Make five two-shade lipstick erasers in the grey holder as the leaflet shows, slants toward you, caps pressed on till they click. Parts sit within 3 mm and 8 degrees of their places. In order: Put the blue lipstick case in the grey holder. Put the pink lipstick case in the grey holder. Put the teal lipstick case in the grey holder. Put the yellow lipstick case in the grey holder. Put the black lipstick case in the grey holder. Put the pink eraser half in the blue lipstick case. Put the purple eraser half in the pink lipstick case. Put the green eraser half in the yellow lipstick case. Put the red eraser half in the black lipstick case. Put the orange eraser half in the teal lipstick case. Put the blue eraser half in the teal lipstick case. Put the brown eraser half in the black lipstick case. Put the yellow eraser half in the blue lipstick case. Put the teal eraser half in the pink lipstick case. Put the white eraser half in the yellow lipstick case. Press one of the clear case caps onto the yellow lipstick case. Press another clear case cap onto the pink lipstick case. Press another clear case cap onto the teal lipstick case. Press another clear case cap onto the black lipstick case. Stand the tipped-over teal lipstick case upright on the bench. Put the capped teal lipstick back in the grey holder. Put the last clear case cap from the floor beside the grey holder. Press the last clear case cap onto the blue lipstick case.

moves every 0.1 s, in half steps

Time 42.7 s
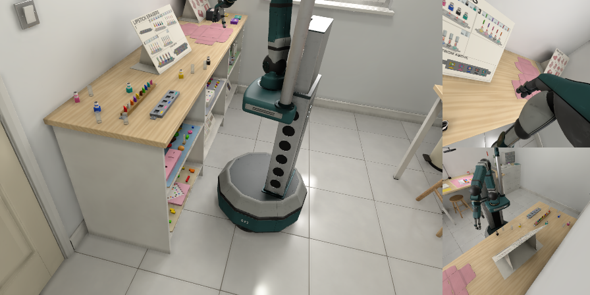C538 R503626705499600500449500586096t515488623i521606624m504606625e565555608

hold
B500500502
B501500506
B502500512
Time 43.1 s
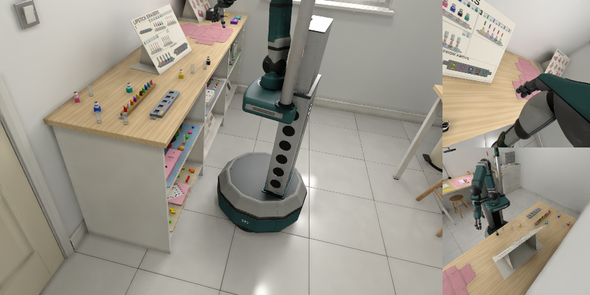C538 R501625705499600500449500586096t515488623i521606624m504606625e565555608

B502500519
B503500526
B504500532
R498500499 B504500537
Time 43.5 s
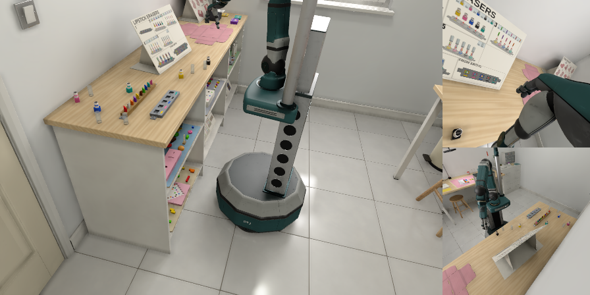C538 R493625699499600500443500582096t515488623i521606624m504606625e563555607

R498500499 B505500543
B506500549
B506500554
B506500559
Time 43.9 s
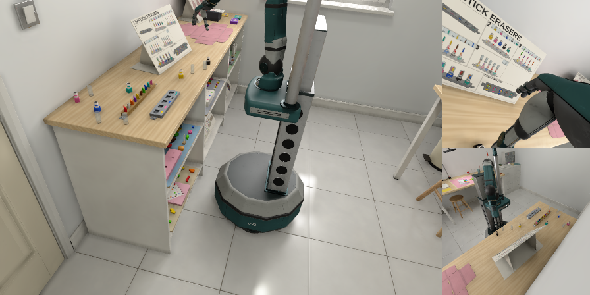C538 R474626684499600500430500572096t515488623i521606624m504606625e559555605

B507501564
R498500499 B508501568
B509501570
B509501574
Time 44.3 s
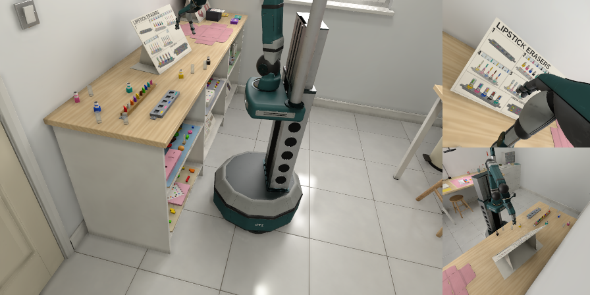C538 R455625661499600499417500556096t515488623i521606624m504606625e554555601

B509501578
B510501581
B510501583
B510501585
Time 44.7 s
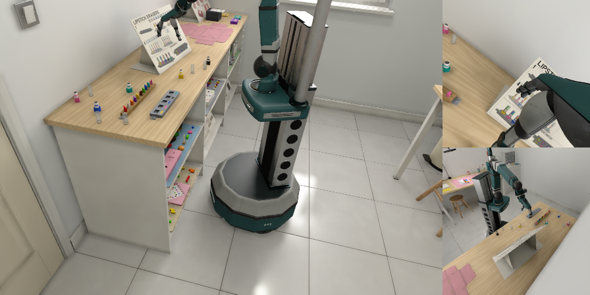C538 R438626629500600499406500535096t515488623i521606624m504606625e549555595

R501500498 B510501586
B510501587
B510501587
B510501586
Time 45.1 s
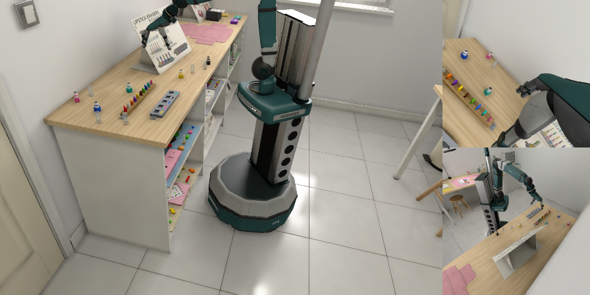C538 R430626592500600499400500510096t515488623i521606624m504606625e546555587

B510501587
B510501586
B510501584
B510501582
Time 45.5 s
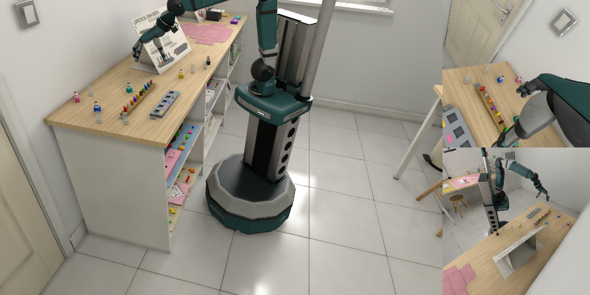C538 R431626555500600499401500484096t515488623i521606624m504606625e544555579

B509501579
B509501576
B508501574
B508501571
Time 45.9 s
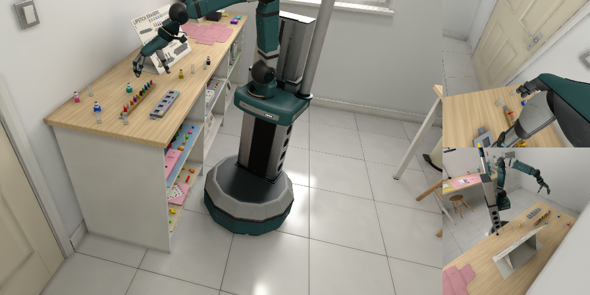C538 R440626522500600499407500463096t515488623i521606624m504606625e545555572

B508501567
B507501562
B506501556
B506501552
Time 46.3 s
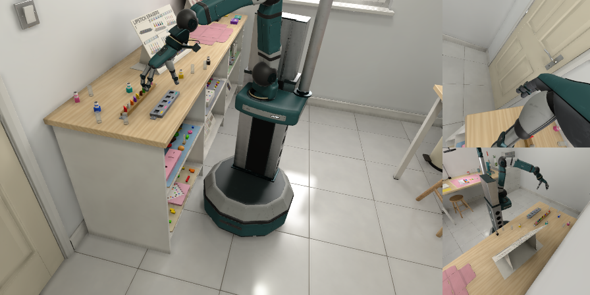C538 R452626499500600499415500447096t515488623i521606624m504606625e546555566

R500500500 B506501547
R498500499 B505501541
B504501536
B503501530
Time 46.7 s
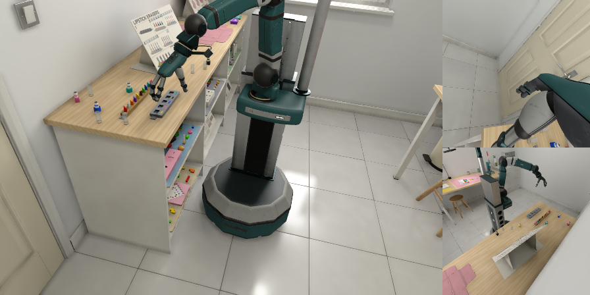C538 R462625485500600499422500437096t515488623i521606624m504606625e548555562

R500500500 B502501524
B502501517
R499500502 B501501511
hold
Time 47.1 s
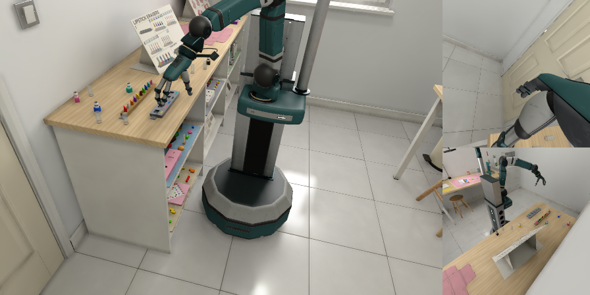C538 R466626480500600499425500434096t515488623i521606624m504606625e549555560

hold
hold
hold
R500498500 B500500500
R500488500e500488500
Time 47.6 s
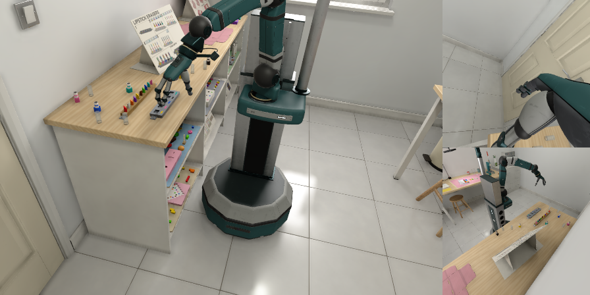C538 R466625480500600499425500434096t515488623i521606624m504606625e549555560

R500474500e500474500
R500462500e500462500
R500452500e502458501
R500448500e502456501
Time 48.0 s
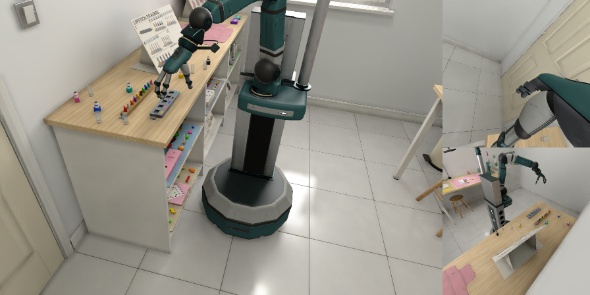C538 R466618480500600499425500434096t515488623i521606624m504606625e549548560

R500450500e502456501
R500456500e500458500
R500458500e500458500
R500460500e500458500
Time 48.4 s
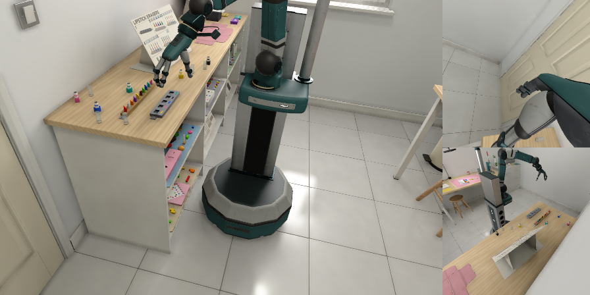C538 R466608480500600499425500434096t515488623i521606624m504606625e549539561

R500460500e500458500
R500462500e500458500
R500458500e500458500
R500456500e500458500
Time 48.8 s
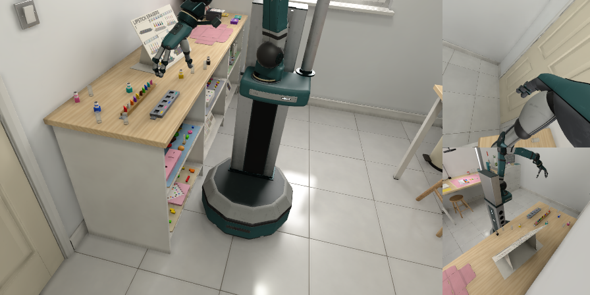C538 R466599480500600499425500434096t515488623i521606624m504606625e549530560

R500460500e500458500
R500466500e498458499
R500476500e498462499
hold
